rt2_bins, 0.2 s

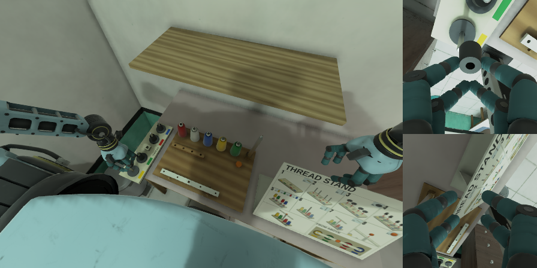R 360 -300 334, -1 0 -100, -91 -41 1, 29, tips 19 -23 131, 19 23 131, -19 23 131, -19 -23 131. L 220 391 141, -19 -9 -98, 41 -91 1, 22, tips 19 20 131, 19 -19 131, -19 -6 131, -19 5 131. Base. Head 18 58. Camera 118 21 730, 50 16 -85, 31 -95 0

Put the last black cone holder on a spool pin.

0 128 128 128 128 128 128 187 128 128 128 128 128 128 128 128 128 128 128 128 127 129 127 128 128 128 239 128 128 128 128 128 128 128 128 128 128 128 128 128 128 128 128 128
